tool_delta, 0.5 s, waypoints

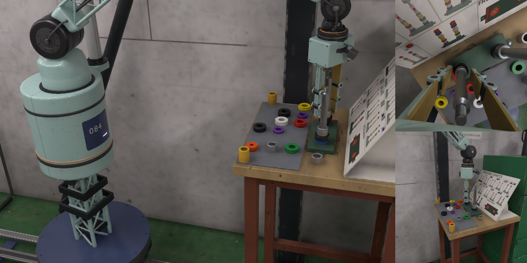R 380 715 1383, 0 100 0, -80 0 -60, 51. Base. Camera 1653, -3 49 87, 100 5 0

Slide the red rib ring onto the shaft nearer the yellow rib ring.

R442522494500506503500 B500500500
